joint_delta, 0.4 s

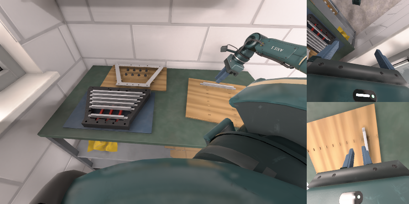R joints 91 100 -98 74 -69 76 -71, 327 -640 83, 26 23 -94, 66 -75 0, 24. L joints 134 48 -108 105 122 -98 55, 398 213 312, 0 0 -100, 0 100 0, 110. Torso joints 393. Base. Head -35 47. Camera 94 -46 470, 56 -39 -73, -57 -82 0

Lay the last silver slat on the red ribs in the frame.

R492494503433510518447500 B500500500
